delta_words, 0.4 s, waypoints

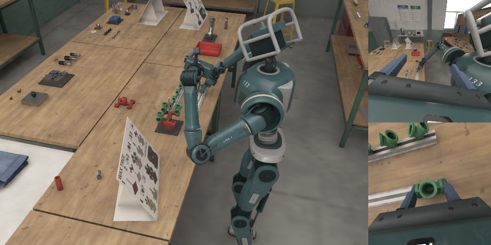R 135 1244 2050, -53 84 14, 26 0 97, 58. L 100 696 1397, 34 7 94, 91 22 -35, 110. Base. Camera 1283, 1 60 80, 100 -1 0

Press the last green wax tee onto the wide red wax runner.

R left 4 up 41 near 15 tipaway 0 close 10 L right 0 B500500500
